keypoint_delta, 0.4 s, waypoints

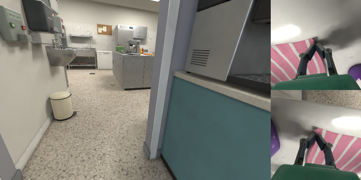R -3648 177 3807, -6 100 -1, 97 6 22, 3. L -3590 176 3566, -6 100 -2, -97 -6 -23, 3. Base. Camera 1046, 2 34 94, 100 -5 0

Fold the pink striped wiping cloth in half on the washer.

R567454515455489489445496487 L566454515457488490446495488 B500500500
